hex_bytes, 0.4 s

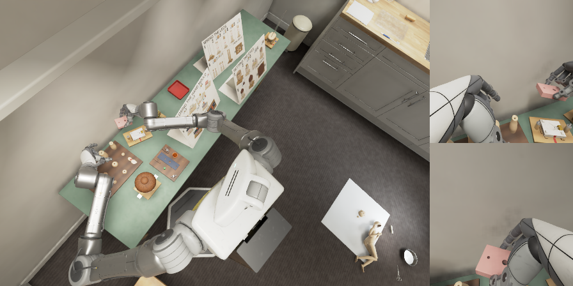R -285 1187 542, -43 82 -38, -47 15 87, 32, tips 13 18 134, 16 83 135, 7 48 67, -11 46 60. L -354 1166 352, 36 81 45, 79 -1 -61, 63, tips 10 3 134, 16 -105 135, 7 -47 80, -11 -43 71. Base. Camera 2151, 18 92 35, 98 -19 0

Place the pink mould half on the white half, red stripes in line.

3FF7C2A7C800800800D64800800800800800800800800800800800800840773CFF61381BAB8647800800800800800800800800800800800800800800800
